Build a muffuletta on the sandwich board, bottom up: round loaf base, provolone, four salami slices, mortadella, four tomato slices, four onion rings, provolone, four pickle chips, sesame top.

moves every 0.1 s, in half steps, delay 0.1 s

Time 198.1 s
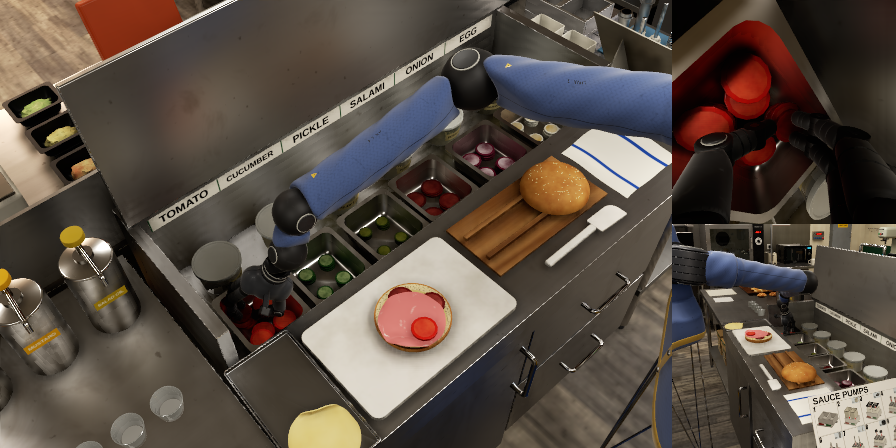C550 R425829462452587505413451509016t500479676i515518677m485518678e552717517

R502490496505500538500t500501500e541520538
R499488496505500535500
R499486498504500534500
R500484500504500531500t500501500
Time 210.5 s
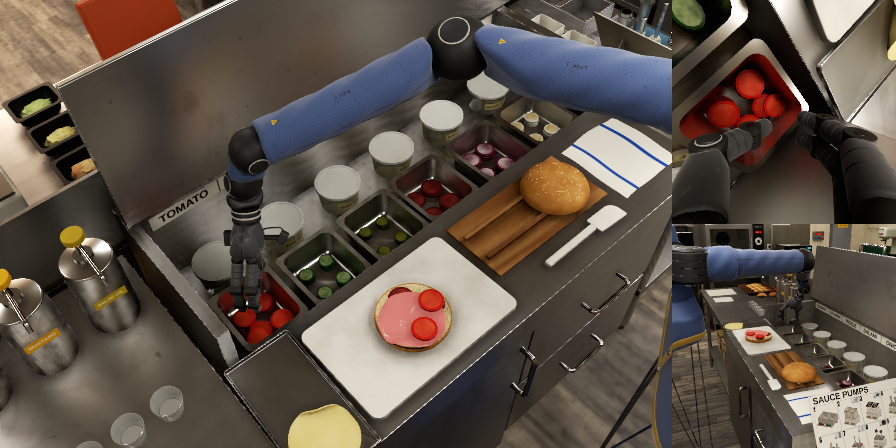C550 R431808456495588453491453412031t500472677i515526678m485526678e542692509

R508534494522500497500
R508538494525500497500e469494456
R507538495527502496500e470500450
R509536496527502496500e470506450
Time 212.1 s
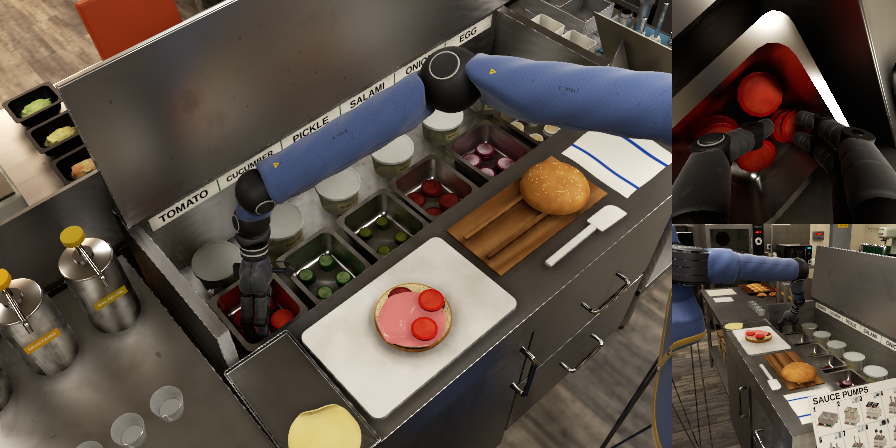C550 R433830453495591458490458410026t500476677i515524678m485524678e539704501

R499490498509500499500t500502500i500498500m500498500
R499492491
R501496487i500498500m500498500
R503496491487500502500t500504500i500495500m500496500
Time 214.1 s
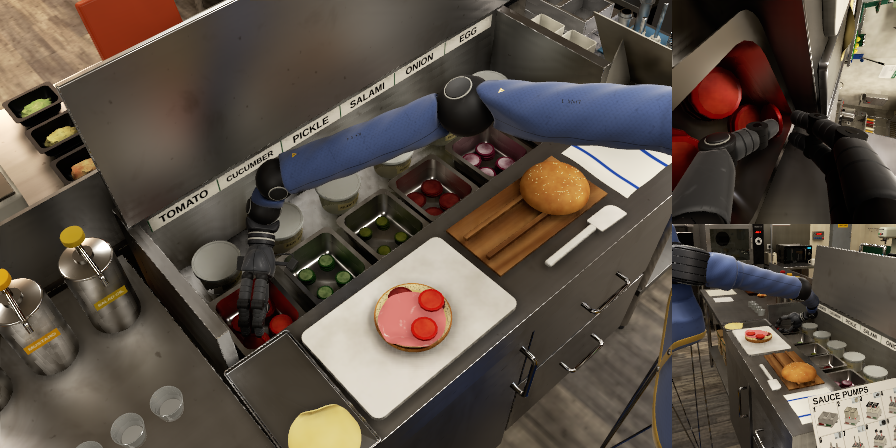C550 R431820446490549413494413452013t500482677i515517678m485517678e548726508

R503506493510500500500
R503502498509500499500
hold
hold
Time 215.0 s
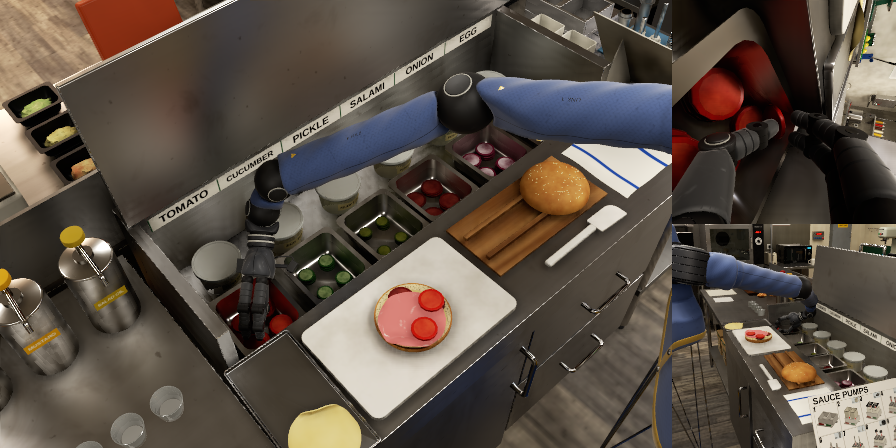C550 R431822445490553416494415447013t500482677i515517678m485517678e548724508

hold
hold
R501506497515500497500
R501516494531502496500m500501500
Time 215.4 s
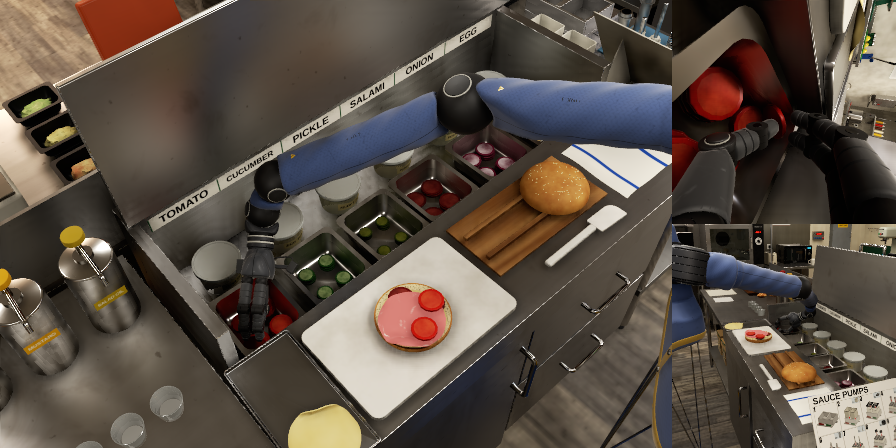C550 R431822445491554417494416446013t500482677i515517678m485517678e548724508

R500518493538502495500t500503499i500499500m500499500e476458487
R502522496537500494500t500502500i500498500m500498500e476460475
R501510497524500496500t500502499i500499500m500499500e479476473
R502502496i500499500m500499500
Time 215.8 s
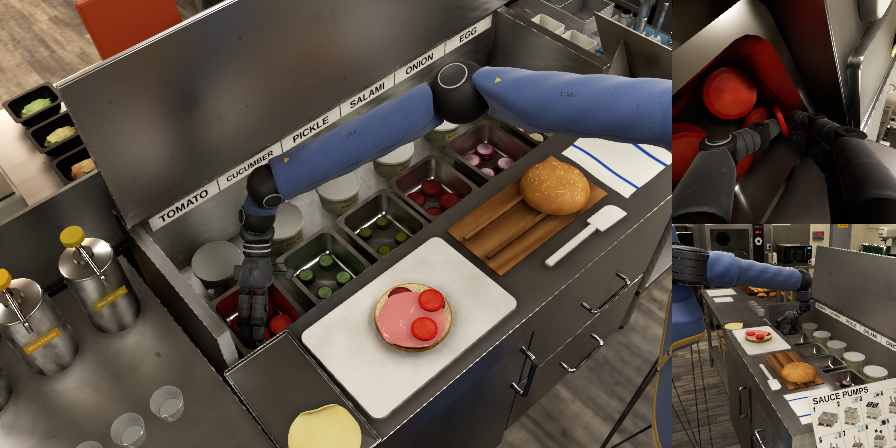C550 R431827445492574433491432427010t500483676i515516678m485517678e544716506

Rt500502500
hold
Rt500501500
Ri500499500m500497500
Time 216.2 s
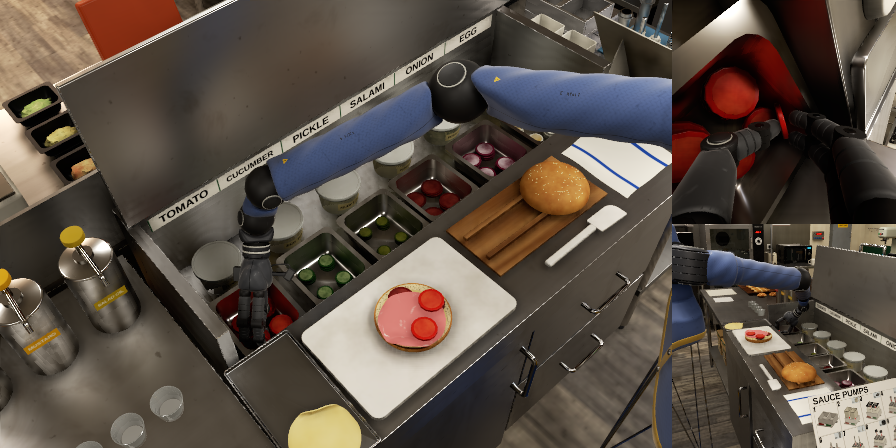C550 R431827445492575434491434426009t500484676i515515678m485517678e544715506

Rt500501499m500497499
hold
R503496501
R503492505m500499500
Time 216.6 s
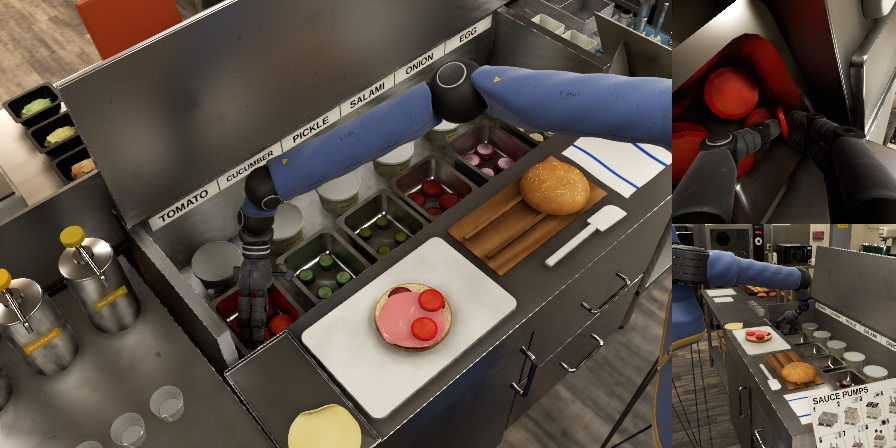C550 R431827445492575434491434426008t500484676i515515678m485516678e544715506

R504478509
R503468508t500501500
R502474503
Rt500501501i500497500m500497500
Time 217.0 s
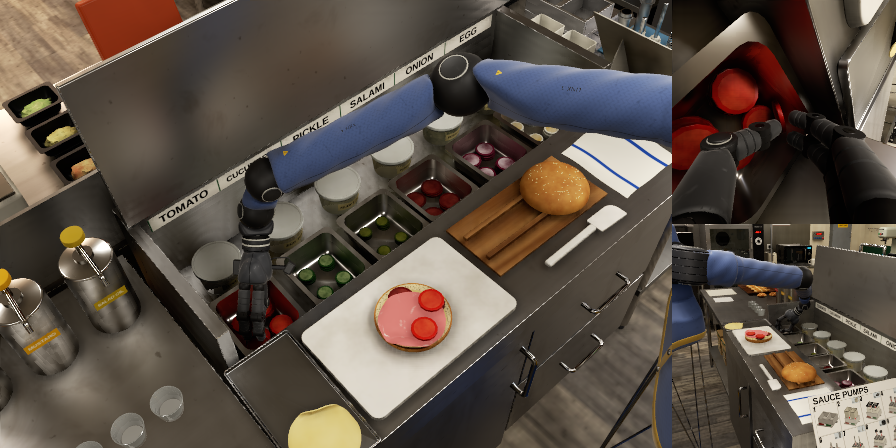C550 R431823447492575434491434426007t500485676i515515678m485515678e545713508

Rt500503501i500496500m500496500
Rt500503501i500496500m500495500
Rt500504500i500495500m500495500
Rt500504500i500496500m500495500
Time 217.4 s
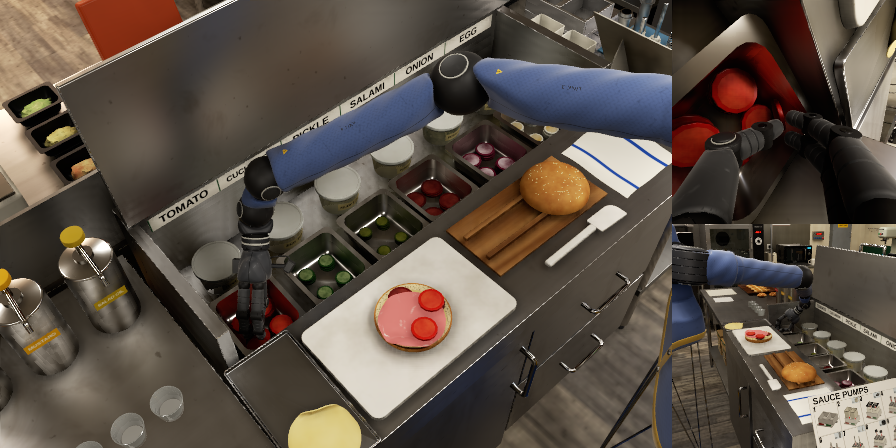C550 R431823447492575434491434426000t500488677i515511678m485511678e544712508

Rt500503499i500499499m500499499
Rt500503499i500499499m500499499
Ri500499500m500499500
R502496496m500499500
R503492493503496501500t500497500i500502500m500502500
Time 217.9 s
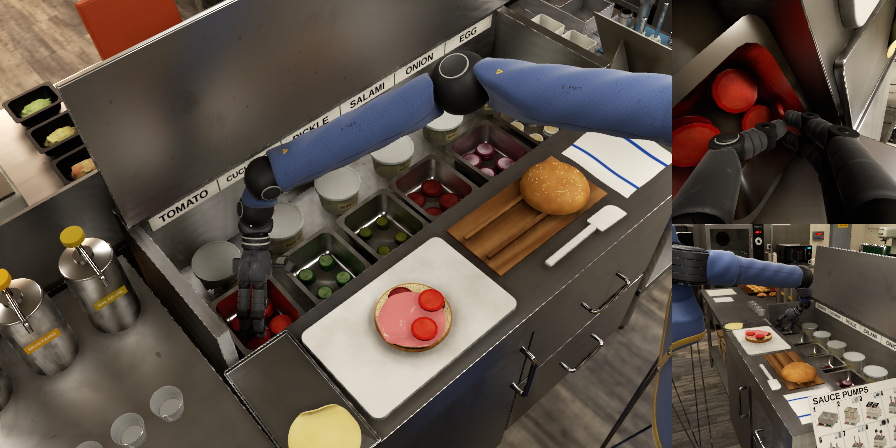C550 R431823447492575434491434426000t500492676i515508677m485508677e545712508

R503492493503490501500t500493500i500506500m500506500
R501502494506484501500t500491501i500508501m500508501
R501514494509482499500
R502516492513484498500
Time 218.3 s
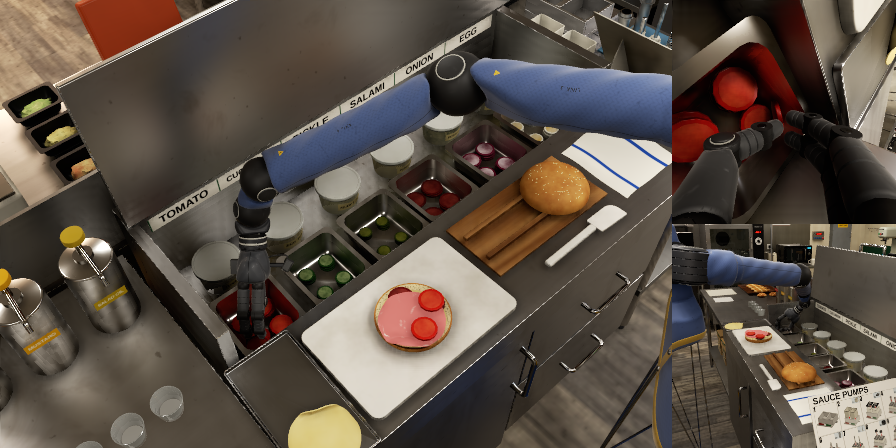C550 R432823446496576435496435424004t500486676i515513678m485512678e542710504

R502514489514488500500t500499500i500501500m500501500
R502510489514492500500
R504508492513494501500
R503504493
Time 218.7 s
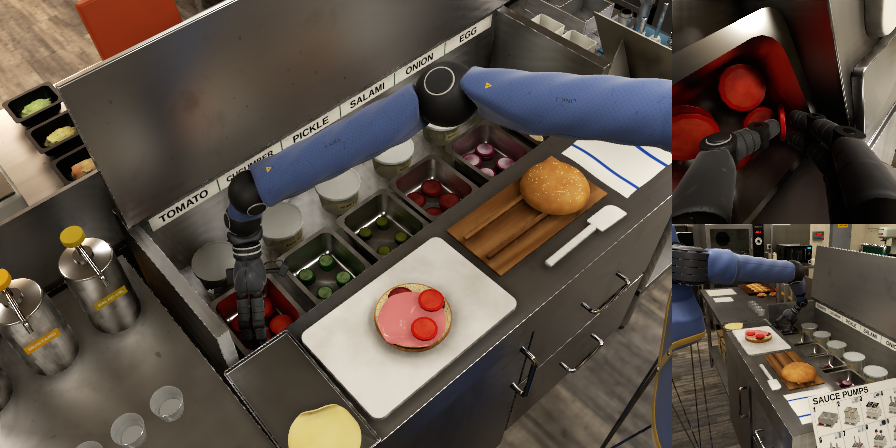C550 R432827445502582443503442418010t500483677i515515678m485515678e536707495

R502500496504500499500
hold
Rt500505500i500495500m500495500
hold
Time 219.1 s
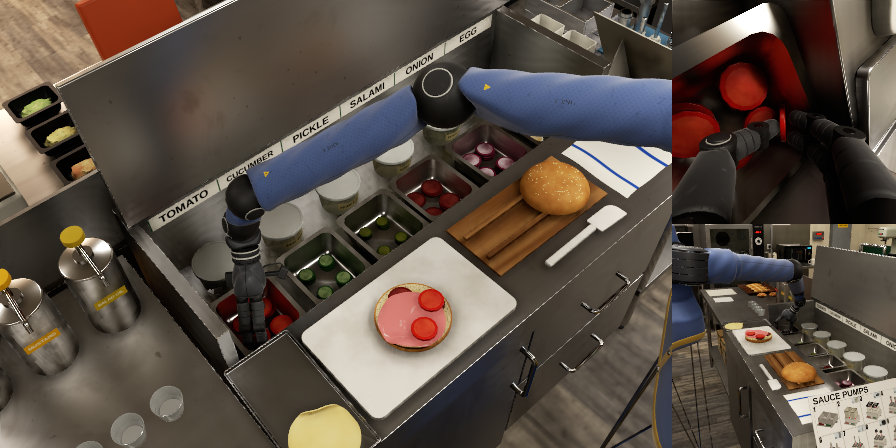C550 R432827445503584446505446416010t500483677i515515678m485515678e535706493

Rt500505500i500495500m500495500
Rt500499500i500498500m500500499
Rt500503498i500498499m500497498
hold
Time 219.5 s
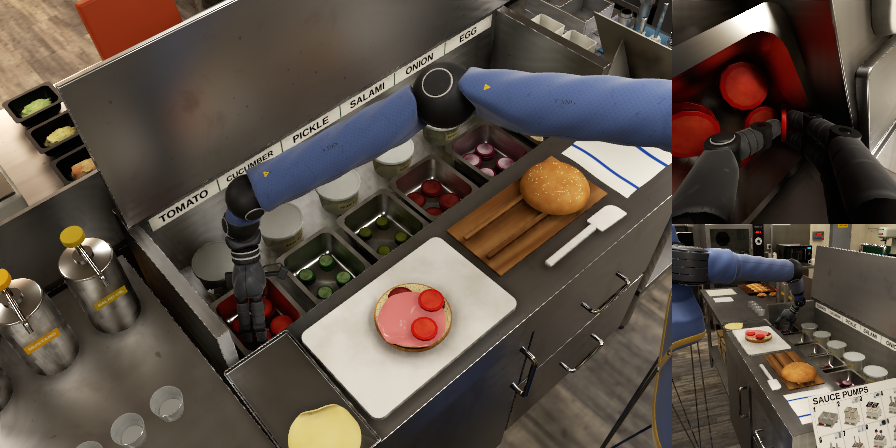C550 R432827445503584446505446416004t500485677i515511679m485513679e535706493

Rt500504499
Rm500497500
hold
hold
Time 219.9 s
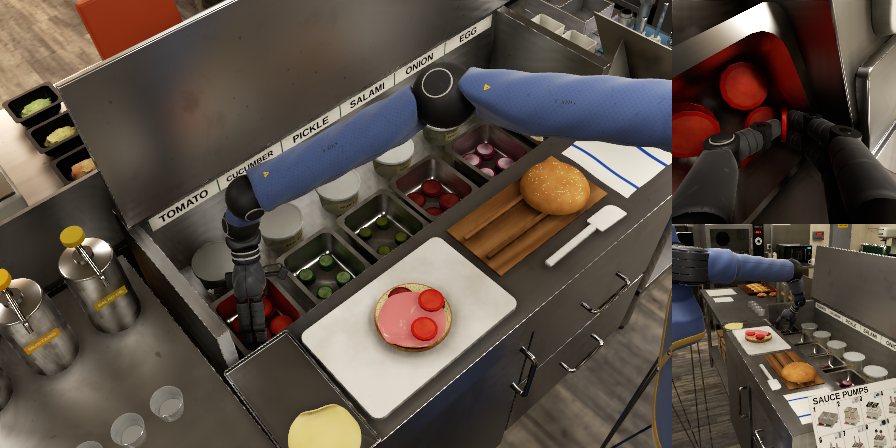C550 R432827445503584446505446416004t500486677i515512678m485512678e535706493

hold
hold
hold
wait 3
R504498499
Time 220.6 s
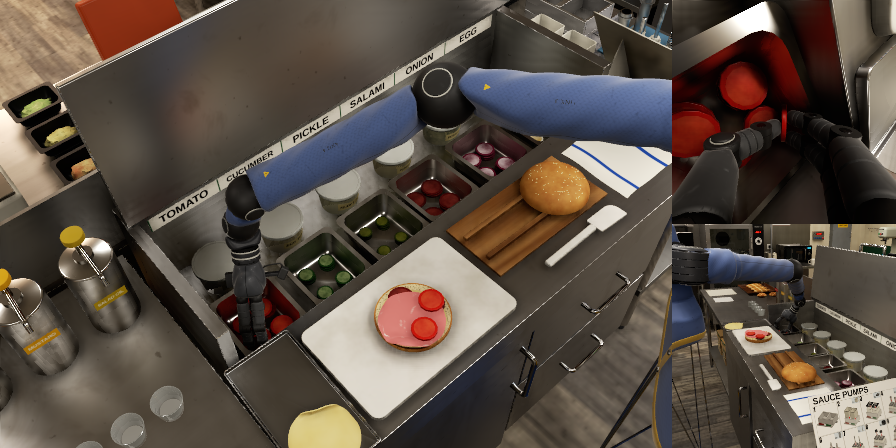C550 R432827445503584446505446416003t500486677i515512678m485512679e535706493

hold
hold
R502492499
R502486503
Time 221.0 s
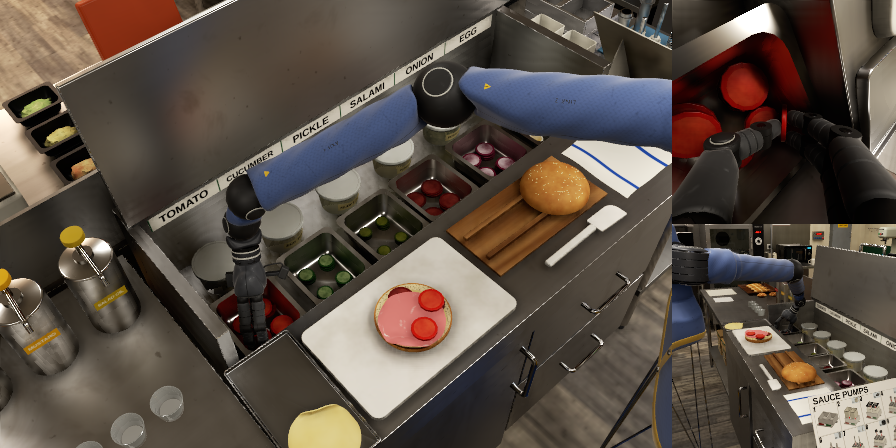C550 R432827445503584446505446416003t500486677i515512678m485512679e535706494

R501474509
R502460513
R502436513494498499500
R502416510488498501500
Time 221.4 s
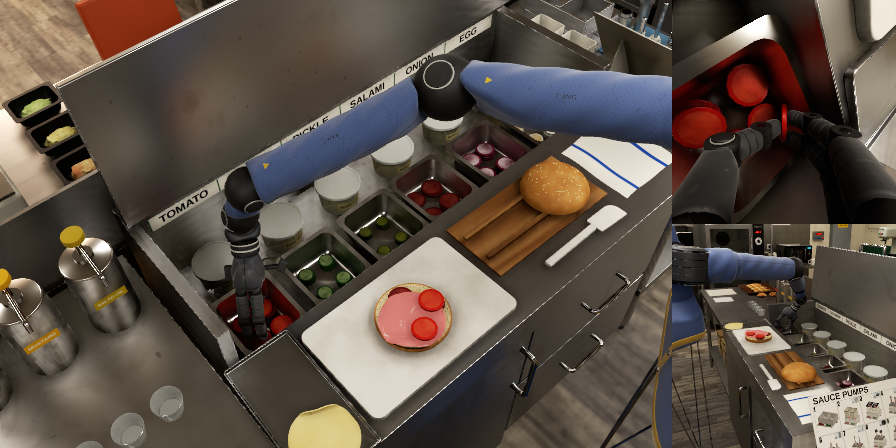C550 R432822447503584446504446416003t500486677i515512678m485512679e536703496

R501404512486500500500
R505404514486498497500
R508404509486498497500
R517408507486498497500
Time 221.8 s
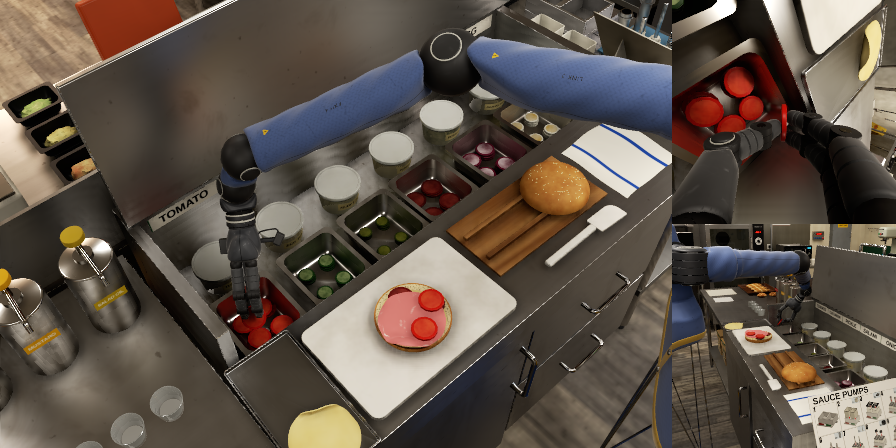C550 R432803450504579438505438421003t500486677i515512678m485512679e539694503

R540418502484496499500
R564432494486496500500e548478569
R586458487487496499500e562490579
R598478481489494498500e561506574
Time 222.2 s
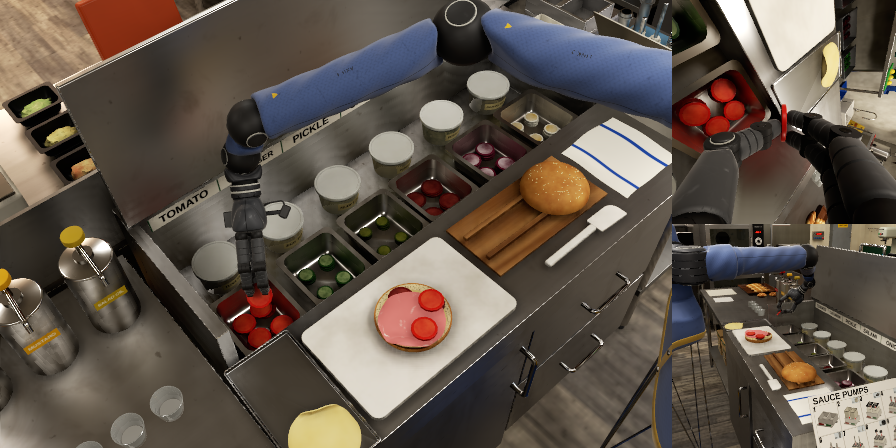C550 R440785451505572431506431428003t500486677i515512678m485512679e547686516

R604496474492494498500
R601498474493494497500
R604502474493494497500
R604502474492494498500
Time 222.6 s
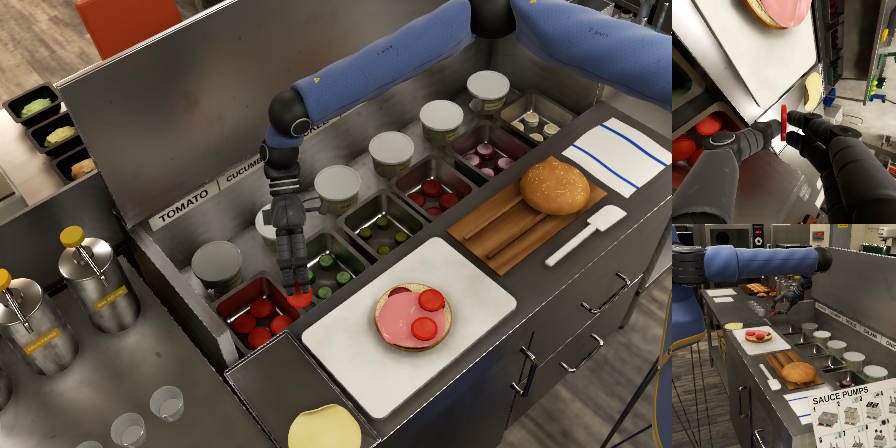C550 R461783447508568427508427432003t500486677i515512678m485512679e562688534

R605502476492496498500
R604500474493496497500e565520545
R606502473493494497500e557516541
R602504475492494498500e561518538
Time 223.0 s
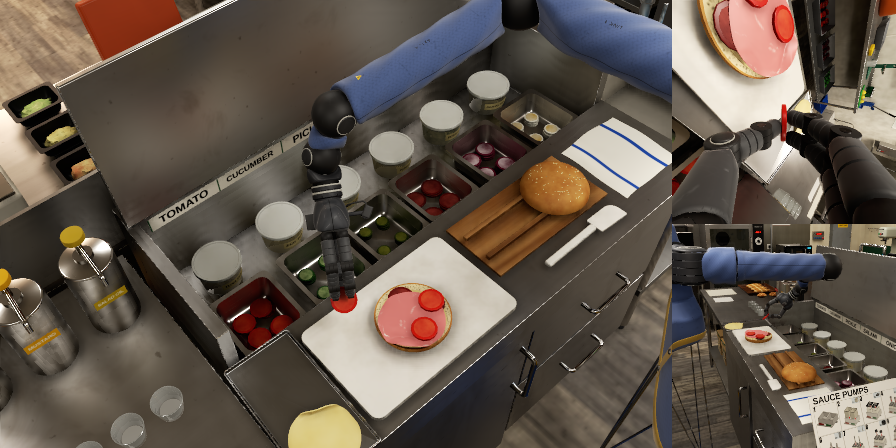C550 R484783443510565424510424436003t500486677i515512678m485512679e578693547

R593512477492494498500
R583522479493496497500
R551536486
R520546494
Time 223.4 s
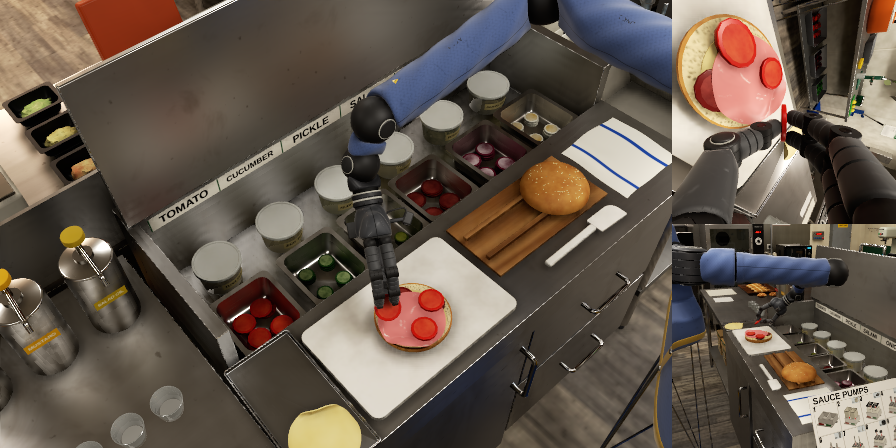C550 R504785439513561422511421440003t500486677i515512678m485512679e590697554

R504542495
R501528497
R502514499
hold
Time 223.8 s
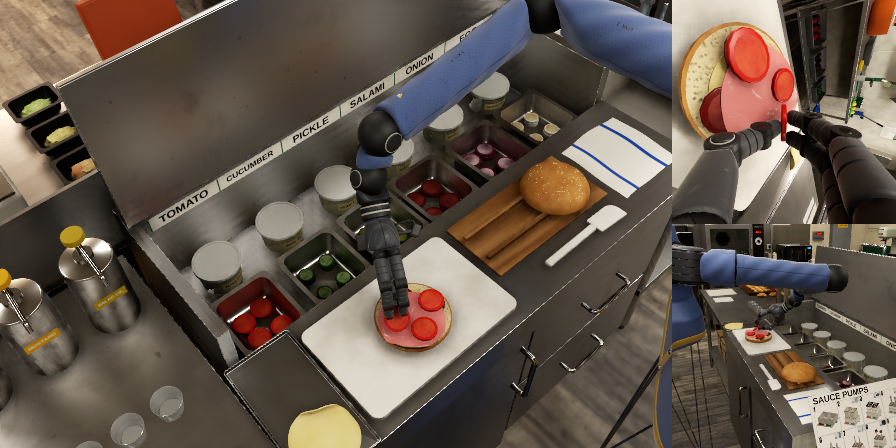C550 R506794439514560421511420441003t500486677i515512678m485512679e590702554

hold
hold
hold
hold
hold
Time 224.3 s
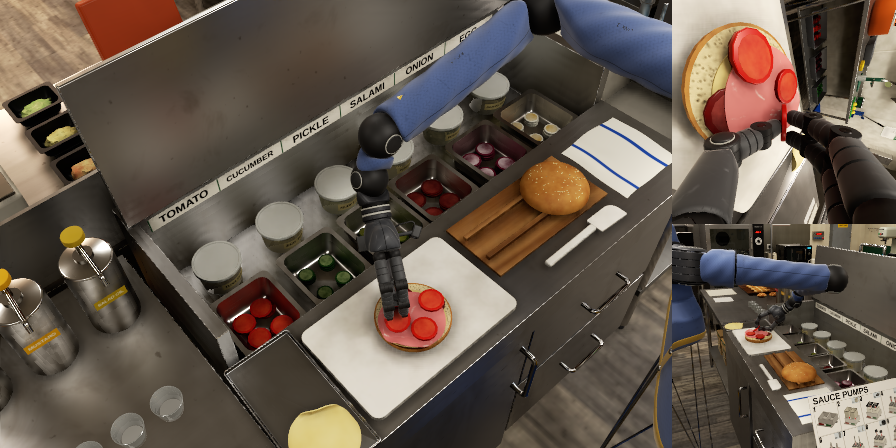C550 R506795439514560421511420441003t500486677i515512678m485512679e590703554

R499498496
hold
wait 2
R502494496t500502499i500499499m500499499
R503490493t500499500i500499500m500499500
